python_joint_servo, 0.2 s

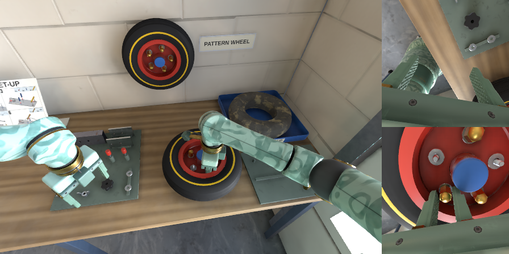R joints 45 23 -60 89 85 -115 19, 440 -127 99, 0 0 -100, 95 -32 0, 24. L joints 95 50 -117 118 -123 79 98, 374 227 187, -1 0 -100, 77 -64 0, 87. Torso joints 458. Base. Head -9 47. Camera 110 -12 675, 67 -10 -73, -15 -99 0
right.servo_j([0.780, 0.404, -1.050, 1.551, 1.480, -2.012, 0.336])
right.gripper.move(0.024)
left.servo_j([1.655, 0.872, -2.048, 2.056, -2.152, 1.377, 1.708])
left.gripper.move(0.087)
torso.move(0.458)
base.move(0.000, 0.000, 0.000)
head.move(-0.151, 0.822)

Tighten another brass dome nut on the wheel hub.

right.servo_j([0.799, 0.413, -1.082, 1.556, 1.488, -1.999, -0.156])
head.move(-0.154, 0.821)
